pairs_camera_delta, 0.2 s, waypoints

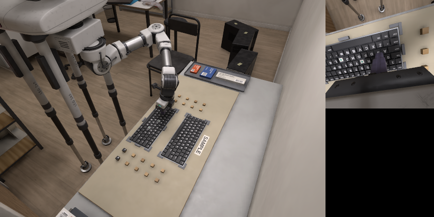R 2 18 1079, -12 62 77, 51 -63 59, 0. Base. Camera 807, -5 -70 -71

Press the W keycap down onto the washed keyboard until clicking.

position x=-11 y=-7 z=-21 rotation rx=+0.1 ry=-0.1 rz=+0.2 grip=+32 | base forward=+0 left=+0 turn_left=+0.0
